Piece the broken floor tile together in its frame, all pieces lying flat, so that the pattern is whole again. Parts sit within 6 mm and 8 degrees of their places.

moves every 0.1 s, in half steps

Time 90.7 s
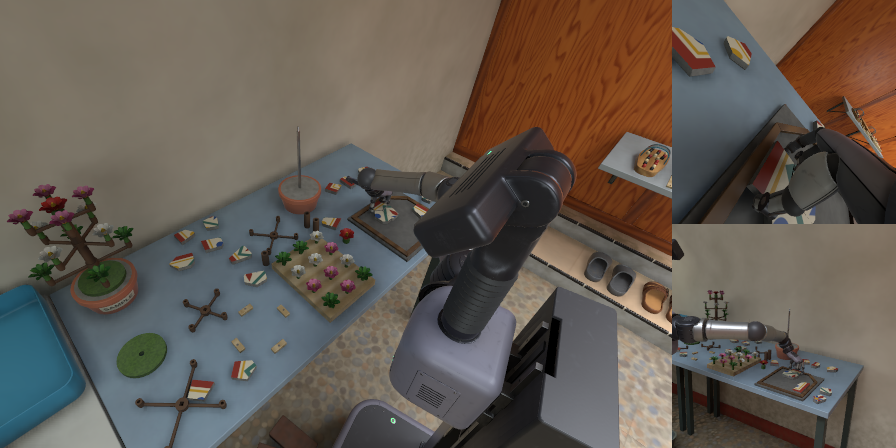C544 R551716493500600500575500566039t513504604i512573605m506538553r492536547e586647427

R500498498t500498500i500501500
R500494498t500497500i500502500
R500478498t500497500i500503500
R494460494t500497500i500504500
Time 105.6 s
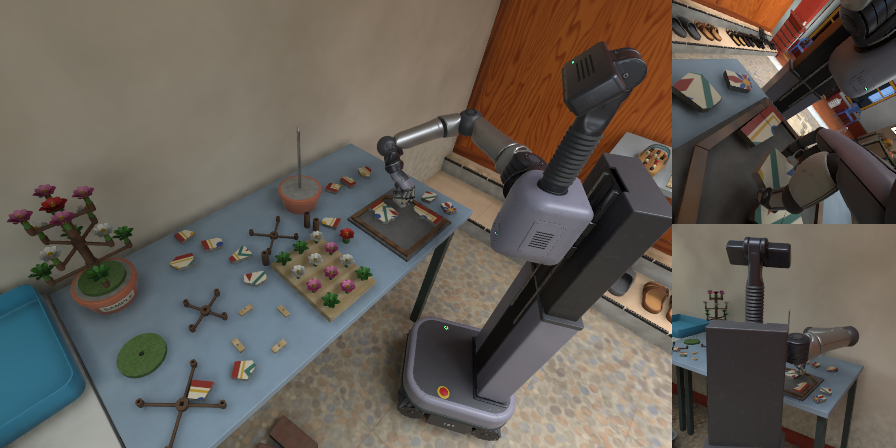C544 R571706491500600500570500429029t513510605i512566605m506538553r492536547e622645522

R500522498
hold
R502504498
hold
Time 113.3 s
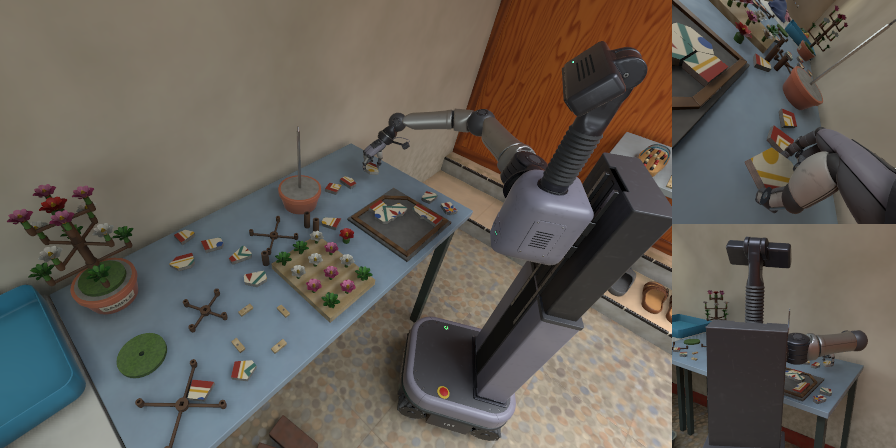C544 R547706539500600500410500456029t513510605i512566605m506537555r492534550e634646525

R541492406500408500500
R541496406498408500500e496508500
R541498406498408500500m500501498r500501499
R543498407498408500500
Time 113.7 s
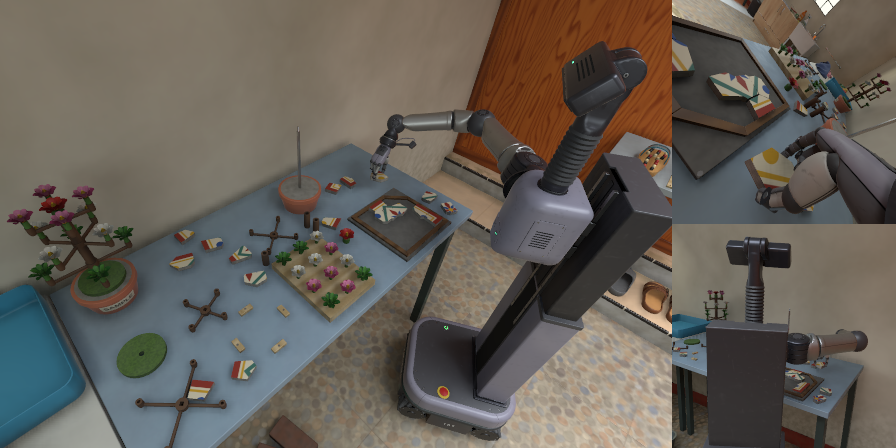C544 R553706525500600500442500418029t513510605i512566605m506538553r492534548e634646525

R541500408500408500500
R541500408500410500500
R539506410500412500500r499501499
R537510416500416500500
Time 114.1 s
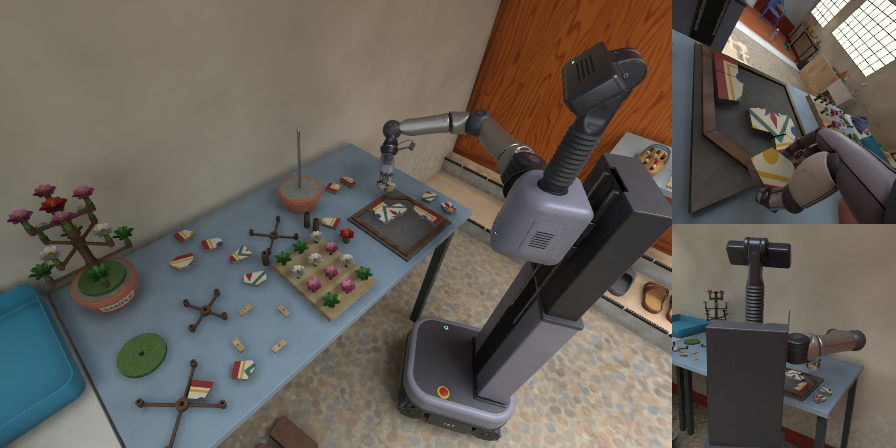C544 R559706510499600500488500401029t513510605i512566605m506538552r492535547e631646525

R530514432500430500500
R523516451500444498500
R512514471500466498500
R507510484
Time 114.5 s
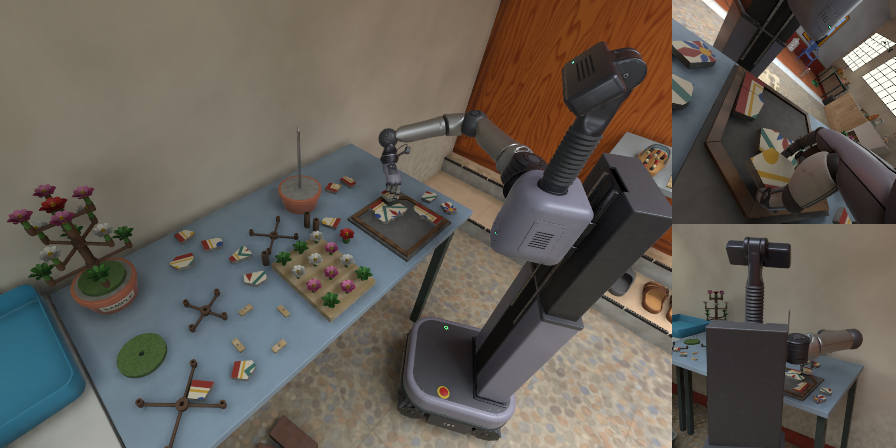C544 R563709502500600500521500402029t513510605i512566605m506538552r491536547e626646524

hold
hold
hold
hold
R500500500504498492500
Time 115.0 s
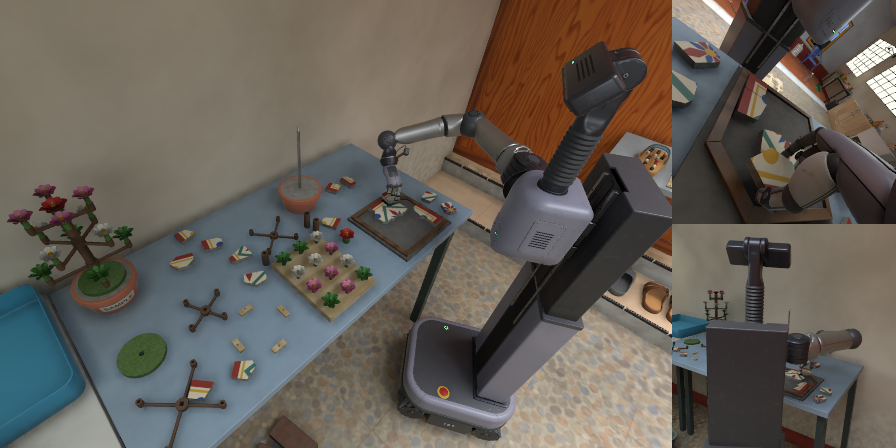C544 R564709501500600500524500403029t513510605i512566605m506538552r491536547e626646523

R500502500505498484500
R500504500507498476500
R498506498508498471500
R498510498507498478500
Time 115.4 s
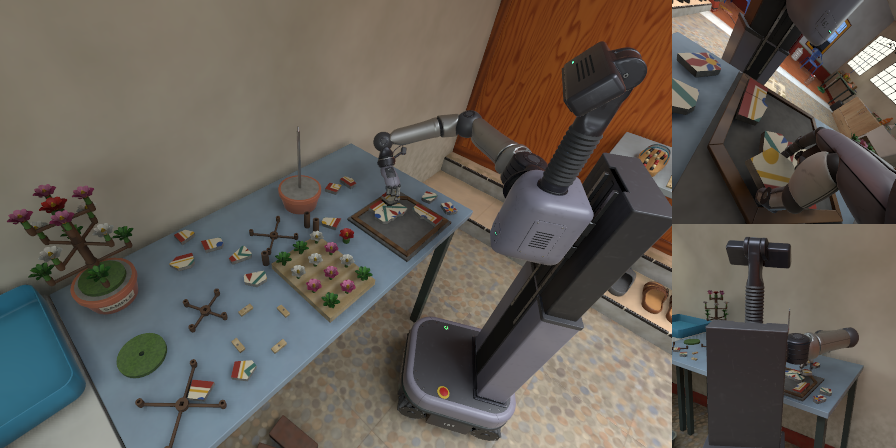C544 R564710501511599503525500403029t513510605i512566605m506538552r491536547e621646522

R498512498505500484500
R500510496
R500506496e492510498
R500504494t499515498
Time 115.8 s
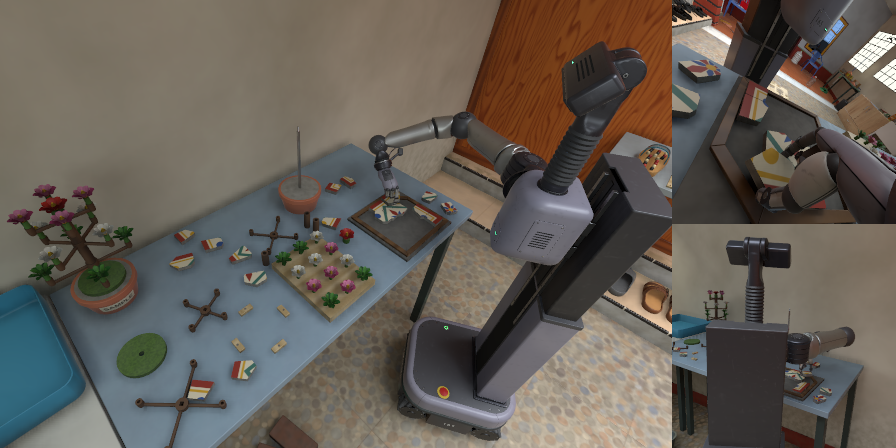C544 R564712501518598505525500403029t513510605i512566605m506538552r491536547e617647520

hold
R500502496
R498500496
hold
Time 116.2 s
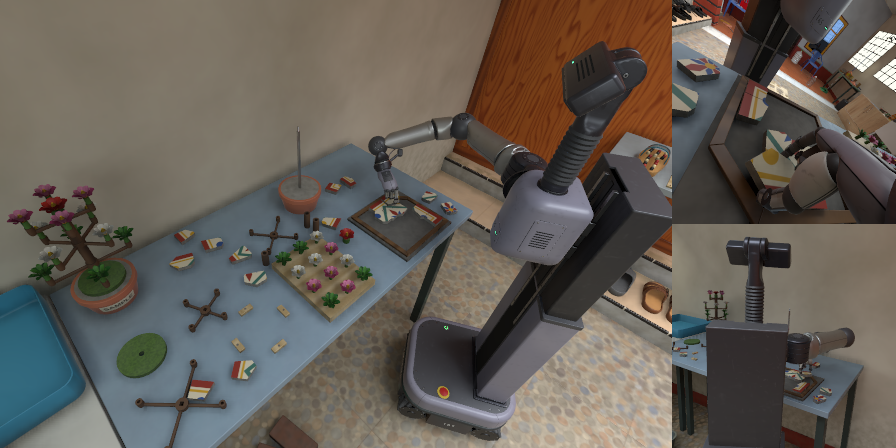C544 R564713501518598505525500403029t511510605i512566605m506538552r491536547e617648520

hold
Rt502515498
hold
hold
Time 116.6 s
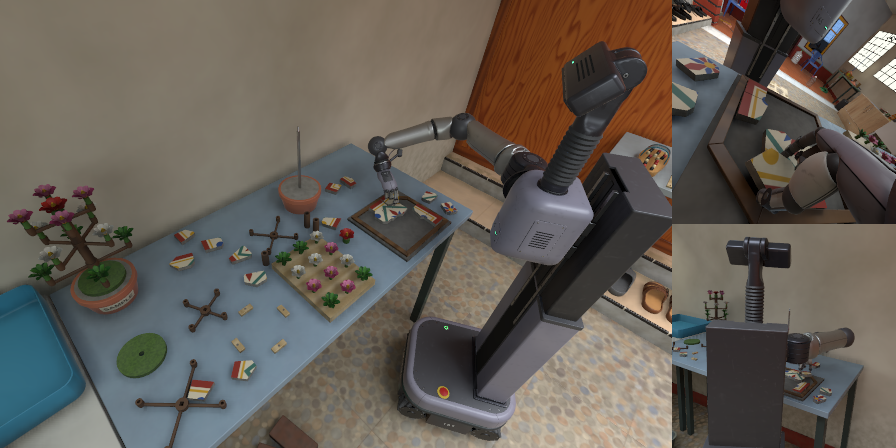C544 R563713501518598505525500403029t512510605i512566605m506538552r491536547e617648520

R502500498t500508499i501492499
R500500498t499500500i500500501
Rt499499500i500502500
R500500498t500498500i500503500
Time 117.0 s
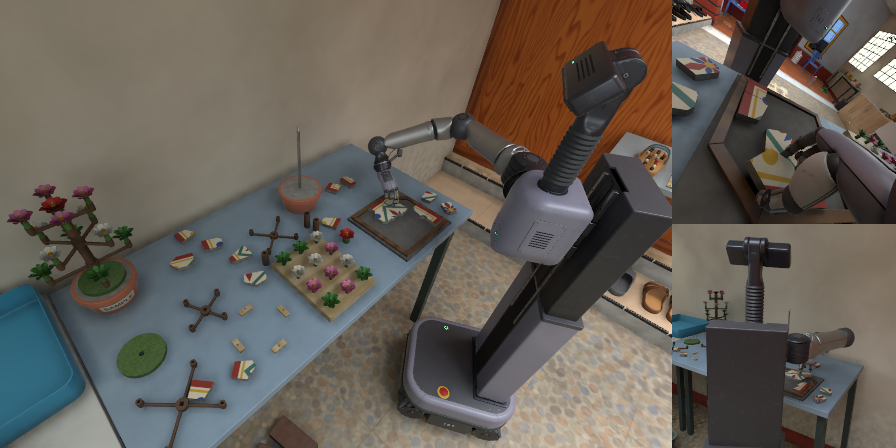C544 R563713501518598505525500403032t512508605i512567606m506538552r491536547e616648520

Rt500497500i500504499
Rt500496500i500507500m500499502r500499502
Rt500498500m500498506r500499504
Rt501499500i501505500m500498506r501499504
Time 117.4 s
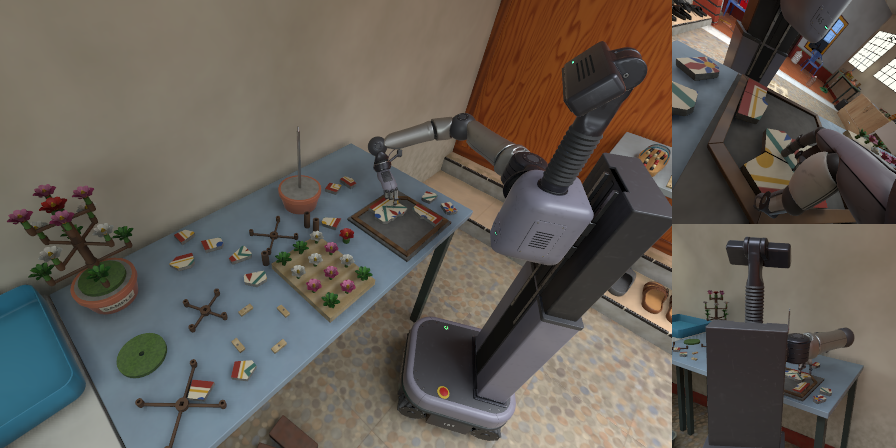C544 R563713501518598505525500403037t511505605i512573605m506537555r491535549e616648520

Rt501500500m500499506r501499505
Rm500500504r500499504
Rm500501503r500499504
Rr500500502
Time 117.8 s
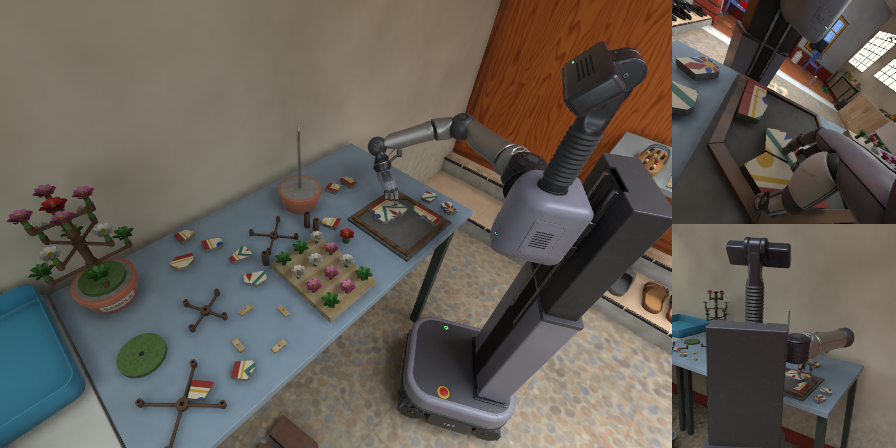C544 R563713501518598505525500403038t512505605i513575605m506536561r492534554e616648520

Ri500499500m500500501
R500490500t500501500i500498500
R496470502t500506500i500493500r500500499
R485456511500508502500t501512500i501488500m500500497r500500498
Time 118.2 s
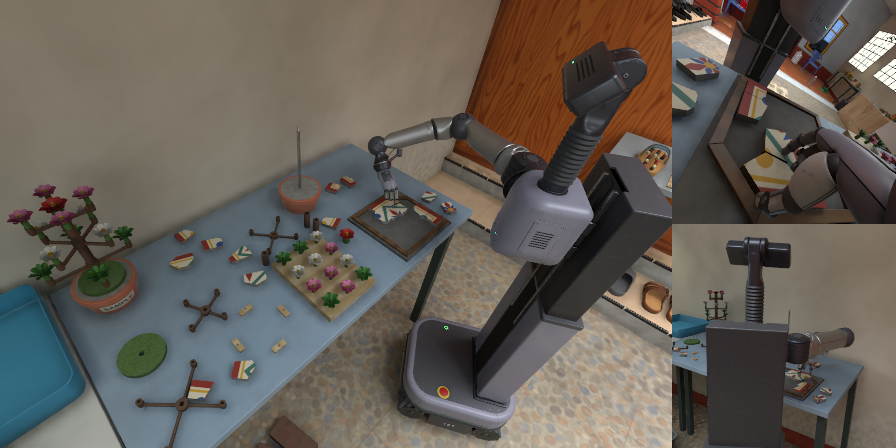C544 R563712501518598505525500403035t512507605i513573605m506536562r492534555e616647520

R462454530500526504500t501515499i501485499r500500497
R443466547498546506500t500496500i500503500m500500501r500500501
R429478558498564508500
R425488562501574510500i499509500
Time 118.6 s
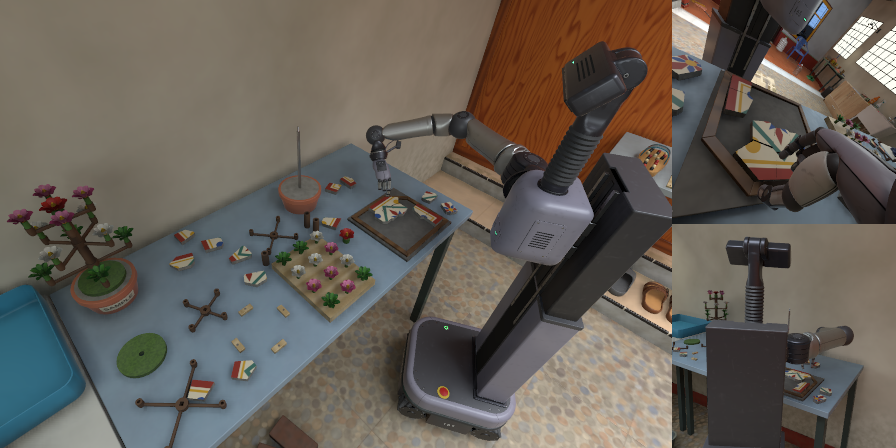C544 R556706507516599501506500400029t513511605i513568605m506536561r492534554e615646520

R425492562503580512500r500500501
R427496562503582512500
R427498562505582512500
R427498562505582512500
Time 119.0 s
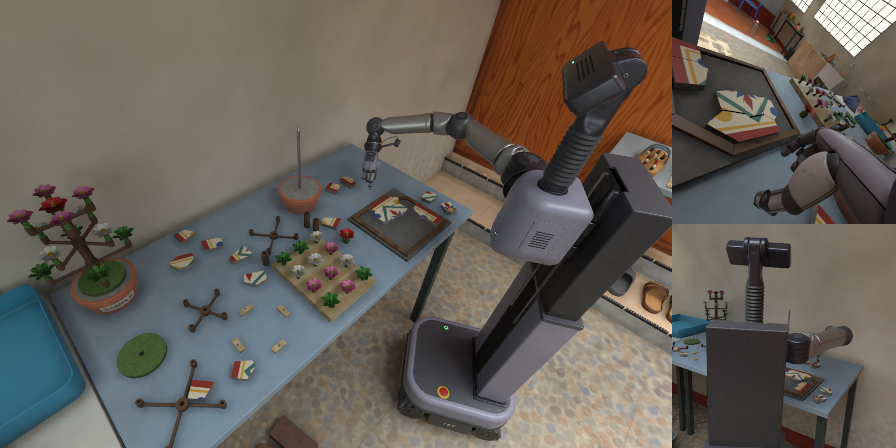C544 R544706517510599497463500407034t513507605i513572605m506536562r492534555e614646519

R425498560507582512500e498508500
R425498558507582510500
R427500558509578510500
R435500552508570508500
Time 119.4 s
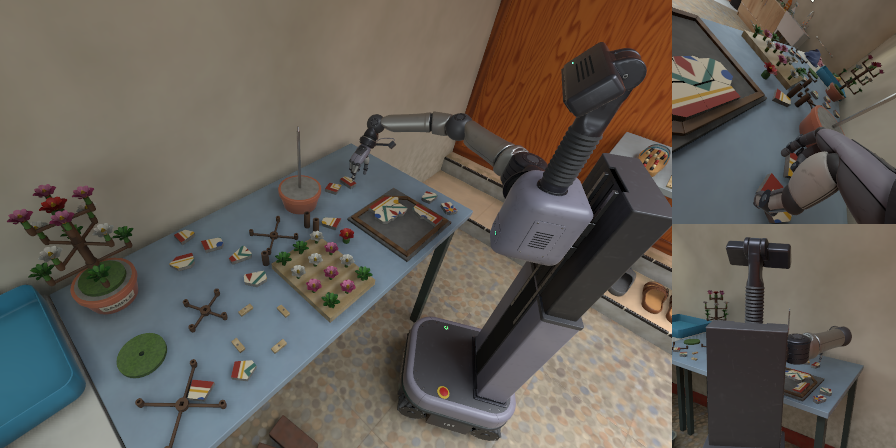C544 R532706527503600497427500432035t513507605i513572605m506536562r492534555e613647519

R446504543506556506500
R462504530504538506500
R477502517504522504500
hold
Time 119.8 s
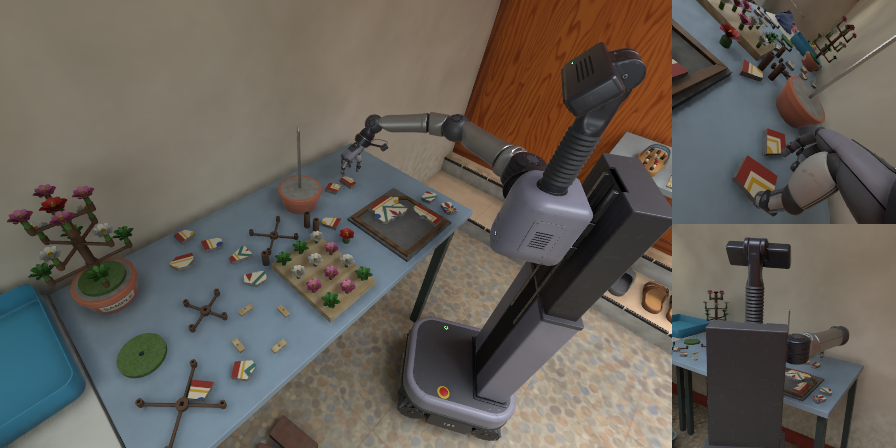C544 R525707533500600499412500452035t513507605i513572605m506536562r492534555e610648517

hold
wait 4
R502498496
hold
hold
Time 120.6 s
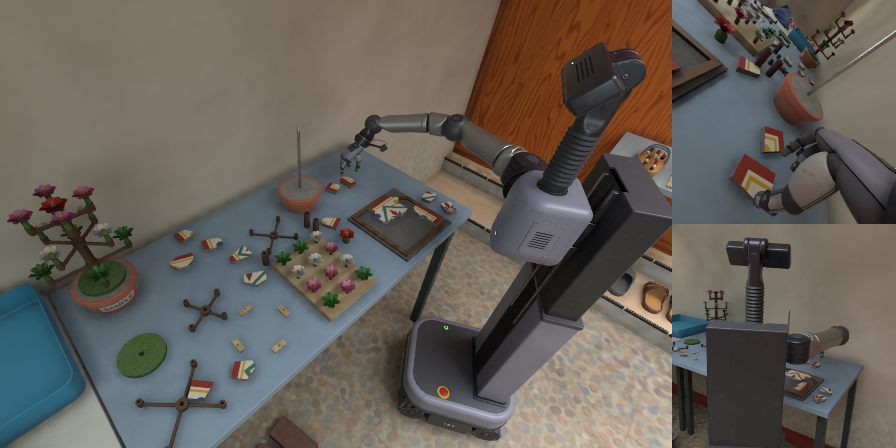C544 R524707533500600500411500454035t513507605i513572605m506536562r492534555e610647517

R502498498
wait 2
R502514498
R502532498
R502550498
R502554498
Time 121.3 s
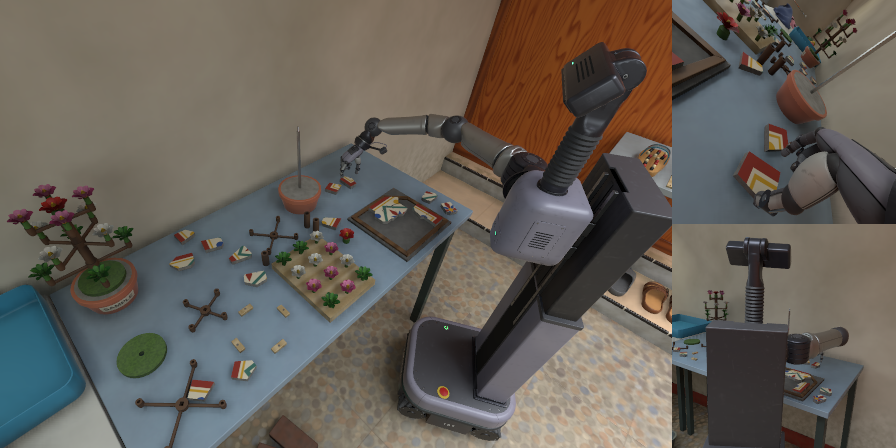C544 R525711533500600500411500454035t513507605i513572605m506536562r492534555e610649517

R502548498500498500500
R502538498
R502524498
R502510498500500500500
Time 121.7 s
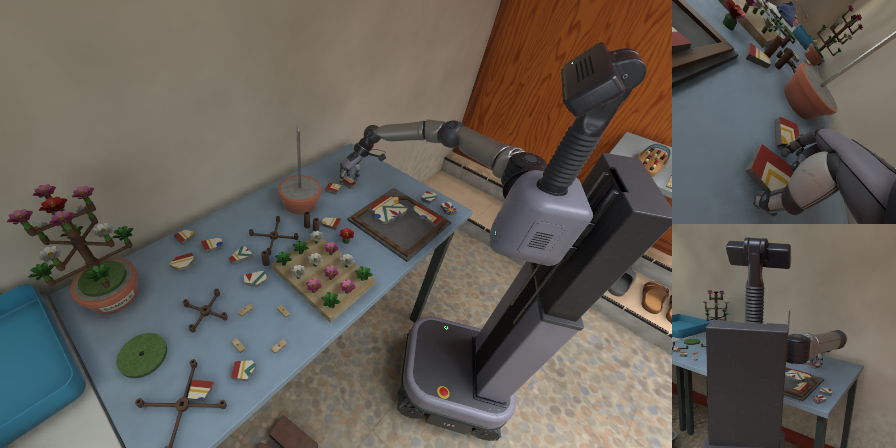C544 R525718533500600500412500453035t513507605i513572605m506536562r492534555e608653516

hold
hold
Rt500504500i500495500
Rt500512500i500487500
Rt500512500i500487500
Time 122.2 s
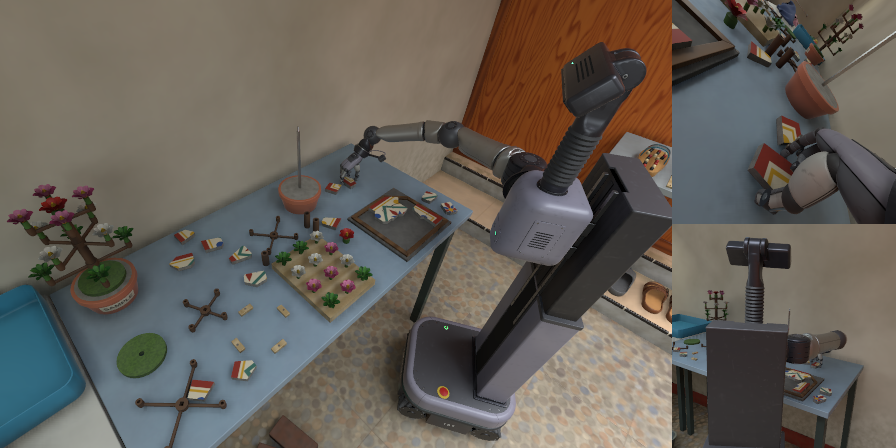C544 R525718533500600500412500453028t513511605i513566605m506536562r492534555e608653516

Rt500511500i500489500
Rt500501499i501497499
R502494498t500507498i501492498m500500498r500500498
R502478496t501513497i502487497m500500497
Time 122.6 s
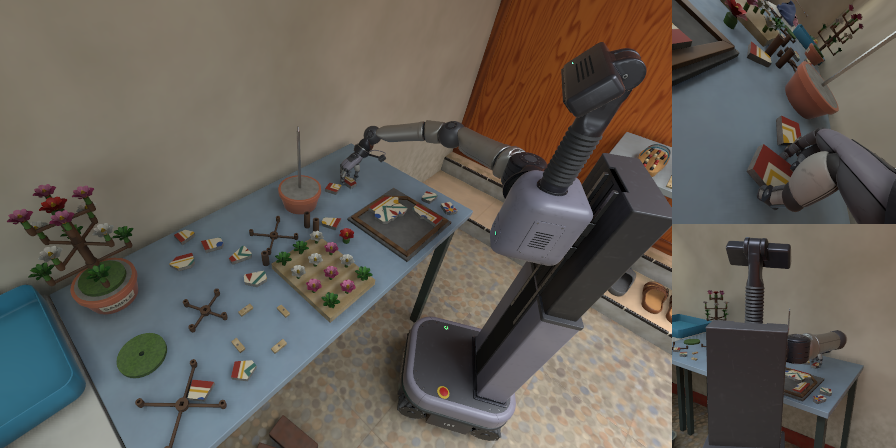C544 R525718533500600500412500453024t513513605i513563605m506536562r492534555e608653516

R502458494500504500500t501514498r500500497
R507440480500520500500t501515497i502486497m500500497
R514432461502538500500r500500498e562438533
R521442437502558500500m500500497r500500498e576424532
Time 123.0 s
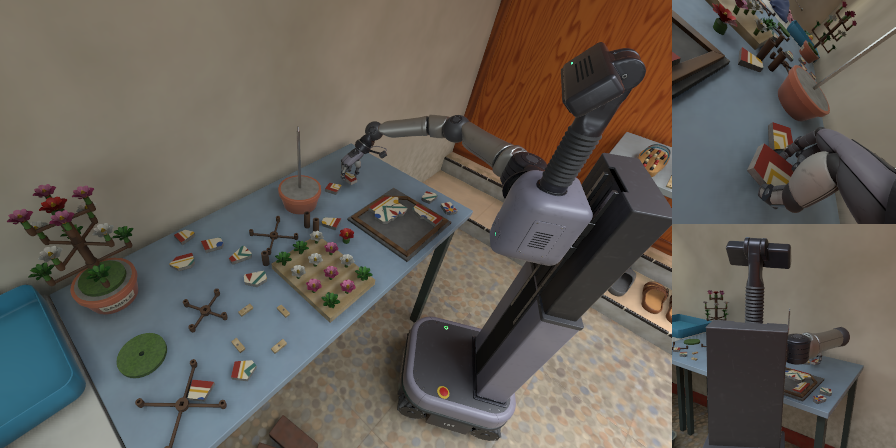C544 R525711531501600501408501460022t513515604i513562605m506536558r492534552e613647518

R524456419500568502500i501485497r500500498e561412519
R523474411498568502500e532396496
R523486415496564502500m500500498r500500498e503384474
R524492423496560502500e475378451
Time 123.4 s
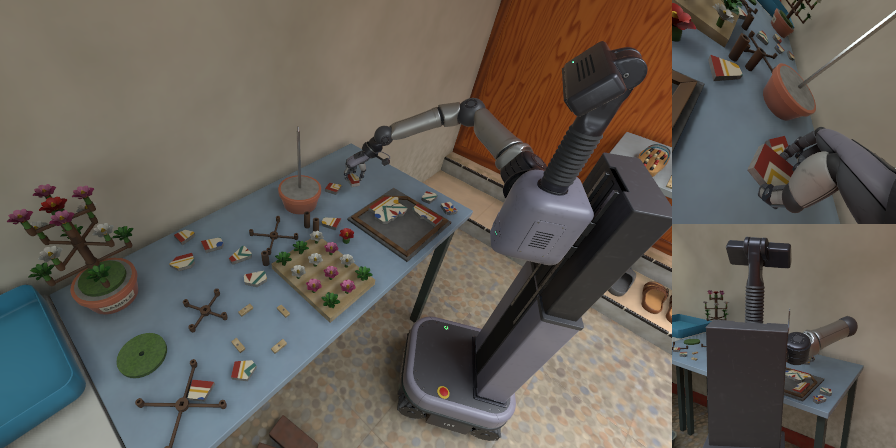C544 R528706519501600501400501494022t513515604i512562605m506536556r492534550e619632519

R526494432498556500500e460382434
R527496436498554500500m500501498r500501499
R527498436498556500500
R526498428498562500500
